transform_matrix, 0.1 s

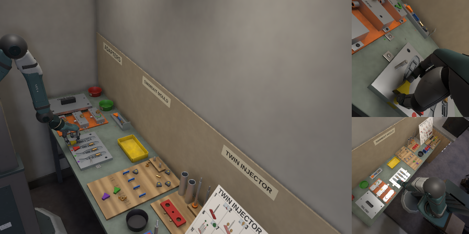R 34 -400 36, -8 -1 -100, 1 -100 1, 15, tips 15 26 124, 15 68 125, 7 45 63. Base. Camera -1179 -72 1069, 63 -53 -57, -58 -81 12
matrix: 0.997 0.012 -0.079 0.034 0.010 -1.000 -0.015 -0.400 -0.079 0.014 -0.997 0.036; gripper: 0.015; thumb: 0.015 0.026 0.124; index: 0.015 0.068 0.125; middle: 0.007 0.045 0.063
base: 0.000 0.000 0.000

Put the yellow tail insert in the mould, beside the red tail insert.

matrix: 0.997 0.009 -0.082 0.034 0.008 -1.000 -0.015 -0.400 -0.082 0.014 -0.997 0.035; gripper: 0.000; thumb: 0.016 0.033 0.122; index: 0.016 0.061 0.123
